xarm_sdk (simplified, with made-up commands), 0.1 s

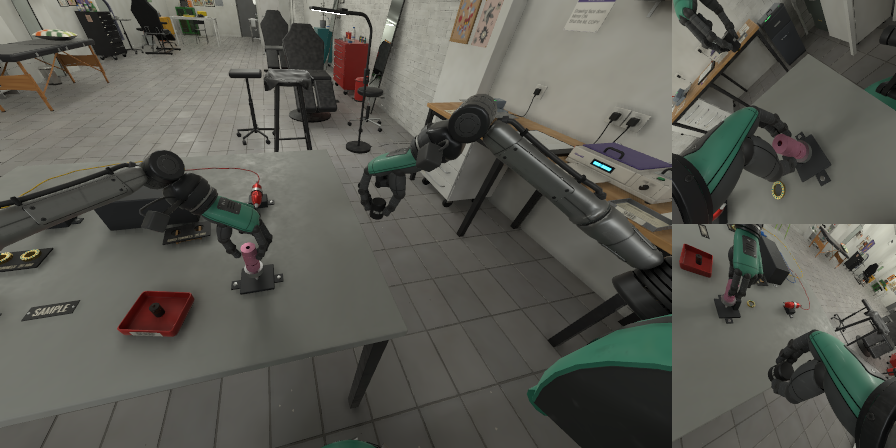R 480 -254 996, 0 -1 -100, 82 58 0, 23, tips 15 27 124, 24 65 125, 6 66 125, -10 43 56, -22 42 51. L 530 19 889, -1 1 -100, 18 98 1, 30, tips 15 -24 124, 24 -69 126, 6 -68 126, -10 -43 56, -22 -42 51. Base. Head -20 34. Camera 143 -29 1292, 69 -28 -67, -33 -94 5
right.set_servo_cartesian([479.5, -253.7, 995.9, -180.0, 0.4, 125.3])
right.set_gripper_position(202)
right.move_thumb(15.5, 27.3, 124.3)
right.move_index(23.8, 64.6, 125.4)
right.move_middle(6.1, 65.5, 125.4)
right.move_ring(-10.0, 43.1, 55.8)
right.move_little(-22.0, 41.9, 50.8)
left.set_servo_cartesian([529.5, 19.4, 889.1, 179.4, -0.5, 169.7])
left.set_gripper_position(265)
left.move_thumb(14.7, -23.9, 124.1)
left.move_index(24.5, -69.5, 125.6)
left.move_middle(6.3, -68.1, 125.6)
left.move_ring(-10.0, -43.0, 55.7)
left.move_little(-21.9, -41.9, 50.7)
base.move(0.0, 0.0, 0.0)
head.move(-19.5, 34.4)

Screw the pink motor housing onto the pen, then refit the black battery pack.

right.set_servo_cartesian([479.5, -254.1, 996.0, -180.0, 0.5, 125.2])
right.set_gripper_position(69)
right.move_thumb(16.0, 40.4, 121.1)
right.move_index(22.7, 58.6, 123.8)
right.move_middle(6.3, 57.6, 122.2)
right.move_ring(-10.2, 43.4, 55.7)
right.move_little(-21.6, 41.9, 50.7)
left.set_servo_cartesian([528.2, 20.7, 889.8, 180.0, -0.2, 196.2])
left.set_gripper_position(338)
left.move_thumb(15.2, -21.5, 124.1)
left.move_index(24.4, -74.4, 124.7)
left.move_middle(6.3, -75.1, 124.6)
left.move_ring(-10.0, -41.0, 61.7)
left.move_little(-20.9, -39.9, 55.7)
base.move(0.0, -0.2, 0.0)
